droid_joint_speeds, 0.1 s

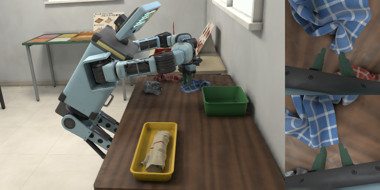R joints 135 14 -94 88 100 -89 37, 524 -14 56, 0 1 -100, 61 -79 -1, 31. L joints 132 30 -90 94 95 -93 -25, 549 134 55, 1 1 -100, -100 -3 -1, 34. Torso joints 274. Base. Camera 475 -1737 645, -12 93 -35, 99 11 -6

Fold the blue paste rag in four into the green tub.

[-0.17, -0.01, -0.08, 0.05, -0.17, 0.13, 0.05, 0.71, -0.17, 0.00, -0.05, 0.03, -0.16, 0.13, 0.02, 0.69, 0.000, 0.000, 0.000, 0.00]
